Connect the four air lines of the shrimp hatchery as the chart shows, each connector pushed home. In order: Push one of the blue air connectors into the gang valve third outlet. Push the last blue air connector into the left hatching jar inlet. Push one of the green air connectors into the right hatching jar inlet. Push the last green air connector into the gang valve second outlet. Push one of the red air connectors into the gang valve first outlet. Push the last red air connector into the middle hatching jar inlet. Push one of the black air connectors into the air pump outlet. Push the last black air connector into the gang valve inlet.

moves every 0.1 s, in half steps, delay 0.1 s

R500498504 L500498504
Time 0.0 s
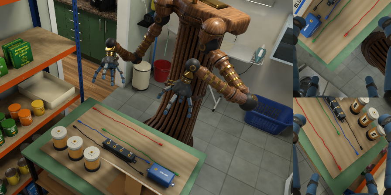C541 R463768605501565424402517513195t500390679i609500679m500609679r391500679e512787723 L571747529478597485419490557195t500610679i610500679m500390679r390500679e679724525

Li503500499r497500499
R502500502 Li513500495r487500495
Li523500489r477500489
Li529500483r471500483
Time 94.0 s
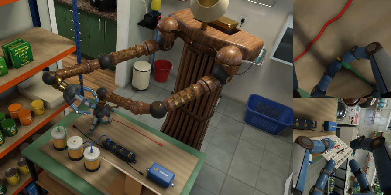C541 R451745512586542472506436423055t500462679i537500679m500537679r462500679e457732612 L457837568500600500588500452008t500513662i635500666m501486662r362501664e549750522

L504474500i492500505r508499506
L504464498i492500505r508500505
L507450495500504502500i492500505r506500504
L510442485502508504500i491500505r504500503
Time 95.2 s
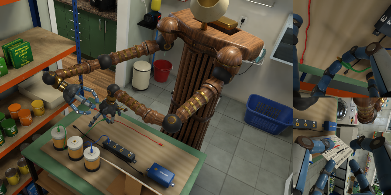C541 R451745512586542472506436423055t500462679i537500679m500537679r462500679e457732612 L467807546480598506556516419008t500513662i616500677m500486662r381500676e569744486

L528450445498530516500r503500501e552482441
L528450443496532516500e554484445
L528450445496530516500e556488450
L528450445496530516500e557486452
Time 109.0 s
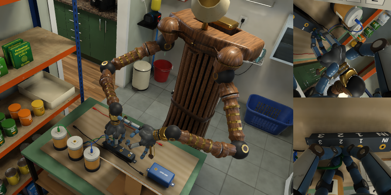C541 R485819507502600490522490403007t500485678i512500679m501511678r486500681e462748616 L507774480422556527463493407028t500524663i646500657m500476663r354500658e662763466

Rt500527482m501468477r543498466
R500506504i464495473
R500510504
R500514502
R500518502
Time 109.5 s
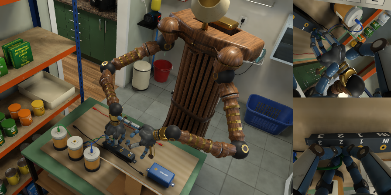C541 R485820507502600490522490403007t500485678i512500679m501511678r486500681e462748616 L507773480422556527463493407028t500524663i646500657m500476663r354500658e662763466

R500524504
R500528504
R500524504t500525483i462500470m499464472r541500468
R500522504
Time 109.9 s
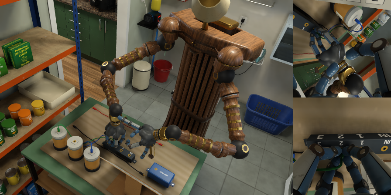C541 R486822507502599490522490403007t500485678i512500679m501512678r486500681e462749616 L507773480422556527463493407028t500524663i646500657m500476663r354500658e662763466

R500514504
R500504504
R500498504
R500494504
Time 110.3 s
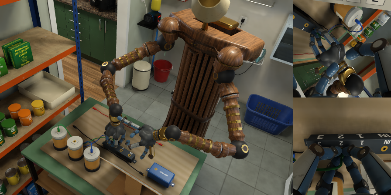C541 R485822507502600491522490403007t500485678i512501679m501512678r486500681e462749616 L506774480422556527463493407028t500524663i646500657m500476663r354500658e662763466

hold
hold
hold
hold
R500496502t500519488i470499479m500472480r533500477
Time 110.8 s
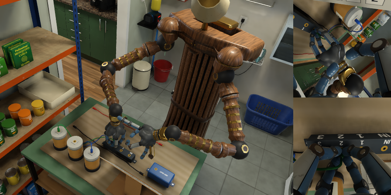C541 R485821507502600491522490403007t500485678i512501679m500512678r486500681e462749616 L507774480422556527463493407028t500524663i646500657m500476663r354500658e662763466

R500498502t500507496i489500494m500490494r512500493
Rt500499500i501500500m500501500r499500500
Rt500499500m500501500r499500500
R500500504t500499499i501500499m500501499r499500499
Rt500498499i501500499m500501499r499500499
Rt500494500i507500500m500507500r494500499
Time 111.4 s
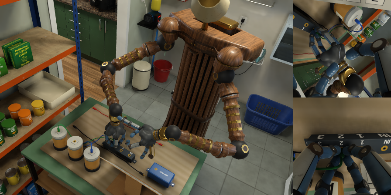C541 R485821507502600490522490403013t500482678i515501679m501515678r483500681e462749616 L507774480422556527463493407028t500524663i646500657m500476663r354500658e662763466

R500496502t500488501i515499500m500514500r487500499
R500482502t500491501i513499500r489500499
R502466502t500496500i507499500m500508500r493500499e493480493
R502458502r498500499
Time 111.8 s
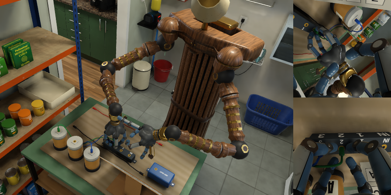C541 R485818507502600490522490403036t500472679i528500679m501527678r472500679e461747616 L506774480422556527463493407028t500524663i646500657m500476663r354500658e662763466

R502454502m499500501
R502444504
R498434502
R490430495t500500501e490460485
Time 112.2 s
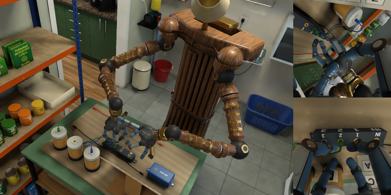C541 R485805507501600490522490403036t500472678i528500679m500528679r472500678e459742615 L506774480422556527463493407028t500524663i646500657m500476663r354500658e662763466

R479436486t500496500i504500500m500504499r497500500
R464460474t500491500i509500500m500509499r491500500
R455488465t500491500i509500500m500510500 L504500504498500498500
R457500467 L520510518495500489500
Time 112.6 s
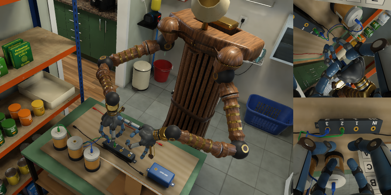C541 R478797501502600491522491403051t500464679i535500678m500535678r465500678e459735610 L507774480422557527463493407028t500524663i646500657m500476663r354500658e662763466

R468500477 L540522536490502481500
R485498492 L557528550487504474500
R498496502r499500500 L564530557485504470500
L566534557485504468500
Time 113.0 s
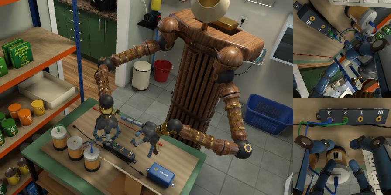C541 R474797497502600491522491403056t500462679i537500679m500538679r463500678e459734608 L518780490434572522460492409028t500524663i646500657m500476663r354500658e665757464

L564536557485504468500e487454472
Re501496494 L562536557485506466500
R500500502 L564536557485506466500
L564536557485506466500
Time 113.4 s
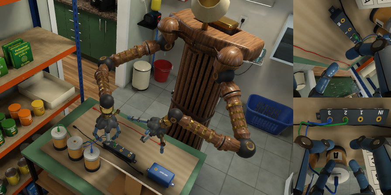C541 R473797497502600491522491403056t500462679i537500679m500538679r462500678e459734608 L533789502453587515456492411028t500524663i646500657m500476663r354500658e663749459

L564536557486506464500
L564536559488506465500
L564538559488506465500
L564538559488506465500
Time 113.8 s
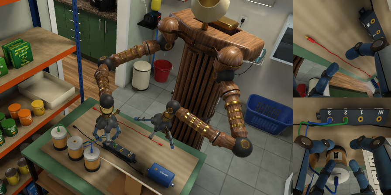C541 R474797497502600491522490403056t500462679i537500679m500538679r462500678e459734608 L548798514477597507451495413028t500524663i646500657m500476663r354500658e652743455

L562540557487506467500
L553548548489506471500
L542556539492506477500
L526556525
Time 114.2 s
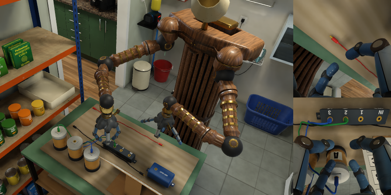C541 R473797498502600491522490403056t500462679i537500679m500538679r462500678e459734608 L561809524498600500447499415028t500524663i646500657m500476663r354500658e639743455

L513548511499500494500
L506528505500500498500
hold
hold
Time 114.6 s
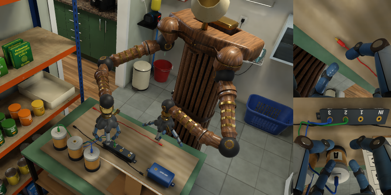C541 R474797497502600491522490403056t500462679i537500679m500538679r462500678e459734608 L562816525500600500446500416028t500524663i646500657m500476663r354500658e639746456

hold
hold
L506522499
L513544493500498500500
L515554492
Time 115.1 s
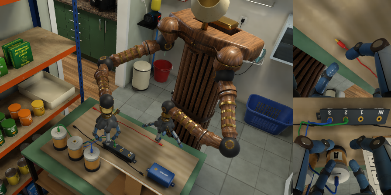C541 R473797498502600491522490403056t500462679i537500679m500538679r462500678e459734608 L563821524500600500447500415028t500524663i646500657m500476663r354500658e642748456

L513556491
L511550495
L508540499
L504536500
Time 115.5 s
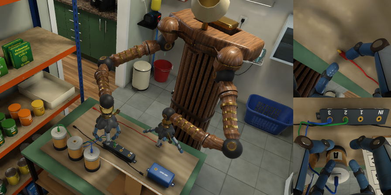C541 R474797497502600491522490403056t500462679i537500679m500538679r462500678e459734608 L566832523500600500447500415028t500524663i646500657m500476663r354500658e646751458

L502532500
L502524502
L500514502
hold
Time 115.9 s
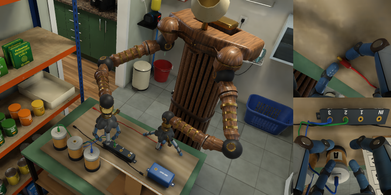C541 R473797497502600491522490403056t500462679i537500679m500538679r462500678e459734608 L566838523500600500447500415028t500524662i646500657m500476662r354500658e646753459

hold
Lt500498501m500502501
Lt500496501m500504501
Lm500505500
Lt500495500m499505500
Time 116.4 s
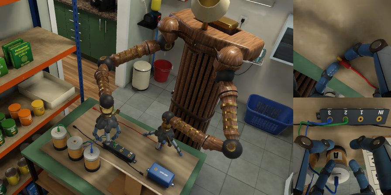C541 R474797498502600491522490403056t500462679i537500679m500538679r462500678e459734608 L566838523500600500447500415023t500521663i646500657m500478663r354500658e647753459

Lt500495500m500505500
Lt500495500m500505500
Lt500495500m500505500
Lt500495500m500505500
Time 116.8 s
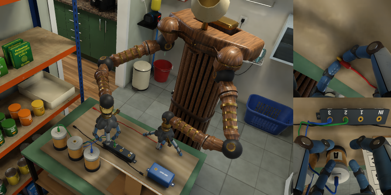C541 R474797498502600491522490403056t500462679i537500679m500538679r462500678e459734608 L566838523500600500447500415012t500515663i646500657m500483663r354500658e646753459

Lt500500499m500501500
Lt500498497i498500502m500505496r502500501
Lt500495496i496500504m500509493r505500505
Lt500493495i492500506m500512492r507500506
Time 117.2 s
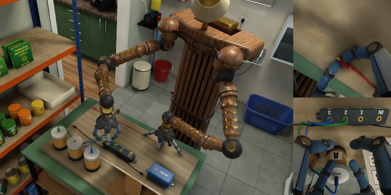C541 R473797498502600491522490403056t500462679i537500679m500538679r462500678e459734608 L566838523500600500447500415009t500514662i644500659m500485662r355500658e647753459

Li492500506m500511493r508500506
Li492500506r508500506
Li492500506r508500506
Lr508500506
Li492500506
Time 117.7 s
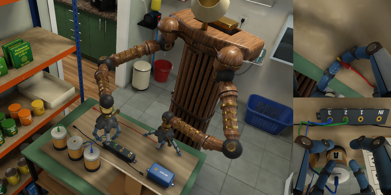C541 R473797498502600491522490403056t500462679i537500679m500538679r462500678e459734608 L565838523500600500447500415008t500513662i638500664m500486661r358500660e647753459

R504496504498500498500
R515486514493500491500 L502494502
R528474525486502484500 L502486502
R537466534480504478500 L502480502i492500505r508500506
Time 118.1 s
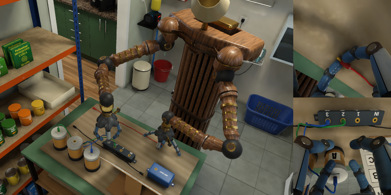C541 R477794500508599485520484403056t500462679i537500679m500538679r462500678e458737614 L566837522500600500447500415008t500513662i633500668m500486661r363500664e646753459

R542462539479504474500e497540570 L502474502i492500505r508500505
R542462541479504472500 L500460502i492500505r508500505
R542462539481504472500 L496448498i491500505r508500505
R542464537481504472500 L489438489507502507500i493500504r508500505e519478492
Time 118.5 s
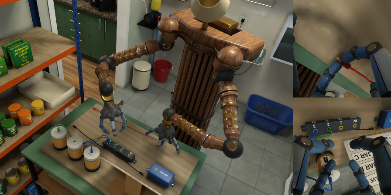C541 R487785508526591469512465407056t500462679i537500679m500538679r462500678e458747630 L565828522500600500447500415008t500513662i623500674m500486661r372500670e646749457

R544464537479504470500 L480430480515506514500i495500502r509500505e547474491
R546462537479502470500 L475424471516508520500i496500501r509500504
R544464537481502472500 L471422467518508522500
R544464537481502470500e535558550 L471422467520508522500i498500501r504500502
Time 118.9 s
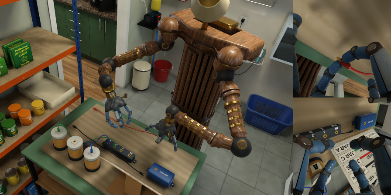C541 R497777515543578455500450413056t500462679i537500679m500538679r462500678e464760644 L559811517487598512442502418008t500513662i616500676m500486661r383500676e658742455

R544464537481502470500e539558548 L469422467520508522500
R542464537481502470500e546562543 L467420466518508522500
R544466537481500470500e552564538 L467420466518508524500
R545466535481500470500e559562532 L469424469518508524500
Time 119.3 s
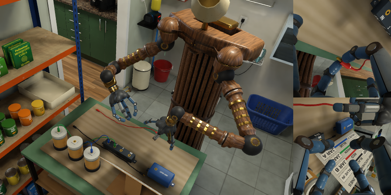C541 R507768523558559444486439422056t500462679i537500679m500538679r462500678e474774655 L552794510472592526437502423008t500513662i615500677m500486661r384500677e669738456

R545464535481500470500e562560527 L471426471516508524500
R541468532485498474500 L475436473514506522500
R532476525488498479500 L480452480512504515500
R519486514493500487500 L489474489507502509500
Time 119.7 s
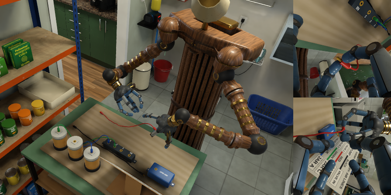C541 R516760529567540437473435429056t500462679i537500679m500538679r462500678e487786661 L546779504460584537433500426008t500513662i615500677m500486661r384500677e674739457

L496492498
R502500504500498498500
hold
hold
